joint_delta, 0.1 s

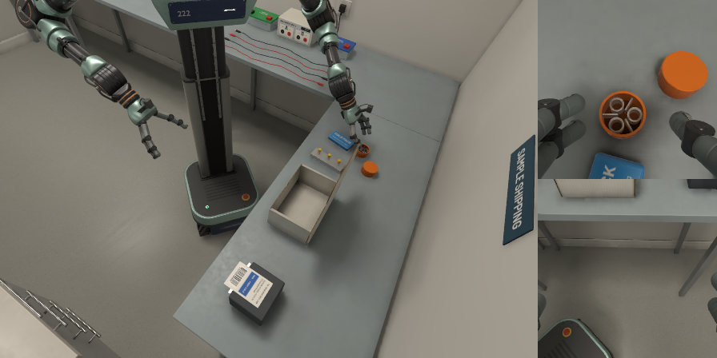R joints -46 50 137 47 -33 71, 328 -200 191, 53 52 -67, 71 -71 0, 126, tips 0 -75 146, 12 74 147, -12 74 147. L joints -26 44 104 2 -53 157, 412 524 88, 50 41 -76, 63 -78 -1, 67, tips 0 43 146, 12 -41 147, -12 -41 147. Torso joints 881. Base. Camera 1029 -156 882, -53 25 -81, 33 94 7

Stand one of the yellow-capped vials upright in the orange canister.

R501500500501499499500 L548488499596439395477t500489500i500512500m500512500
